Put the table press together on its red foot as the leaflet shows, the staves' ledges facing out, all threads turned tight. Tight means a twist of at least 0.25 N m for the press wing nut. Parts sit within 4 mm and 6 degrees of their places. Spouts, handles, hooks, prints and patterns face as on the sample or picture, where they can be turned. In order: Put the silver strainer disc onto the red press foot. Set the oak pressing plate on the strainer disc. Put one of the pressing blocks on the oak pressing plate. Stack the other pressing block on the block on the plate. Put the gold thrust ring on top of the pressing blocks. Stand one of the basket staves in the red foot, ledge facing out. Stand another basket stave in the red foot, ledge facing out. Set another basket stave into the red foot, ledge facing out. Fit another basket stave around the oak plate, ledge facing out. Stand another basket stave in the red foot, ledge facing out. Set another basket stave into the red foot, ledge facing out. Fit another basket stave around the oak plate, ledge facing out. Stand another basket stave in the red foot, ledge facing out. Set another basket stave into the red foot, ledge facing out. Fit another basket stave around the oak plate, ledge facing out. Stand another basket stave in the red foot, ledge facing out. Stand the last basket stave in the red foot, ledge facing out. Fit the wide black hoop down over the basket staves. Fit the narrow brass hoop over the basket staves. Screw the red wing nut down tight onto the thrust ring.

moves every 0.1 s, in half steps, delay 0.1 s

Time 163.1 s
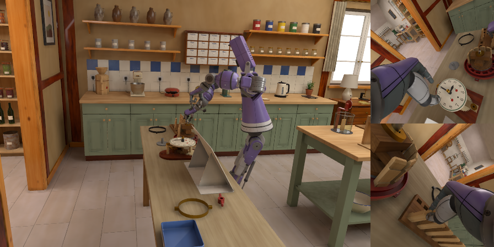C516 R512663846485594532404494473000t515535625i516556627m506544574r490540566e572584898 L523600718500600500591500459021t515478624i515428625m506457574r490460566e613555680

R500500500t501510496i502489496m501500497r500500497
Rt501514495i502486495
Ri502487495m500500497r500500497
R500490500i502486495m500500497r500500497
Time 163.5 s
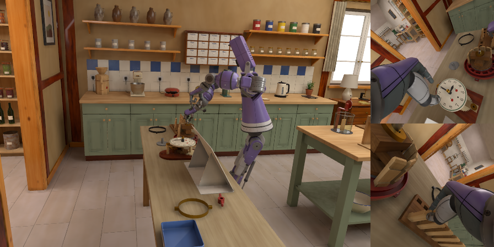C516 R512663846485594532404494473000t515536624i516555626m507544572r490540564e572584898 L523600718500600500591500459021t515478624i515428625m506457574r490460566e613555680

R500472500m500500497
R493456490m500500497r500500497
R479446469500498500500e482464480
R465436450500494500500t502513496m500500497r500501497
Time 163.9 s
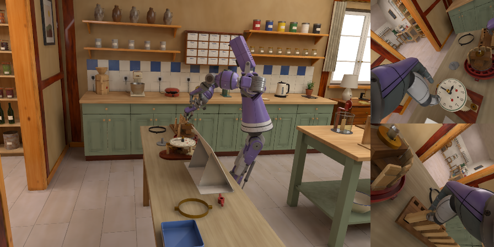C516 R512657844485594531404494473000t515536624i516554626m506544568r490540560e572581899 L523600718500600500591500459021t515478624i515428625m506457574r490460566e613555680

R458426441501490502500
R461416436501486502500
R467412436499484502500i502487495m500500497r500501498e481450464
R475416432499482502500e483450463
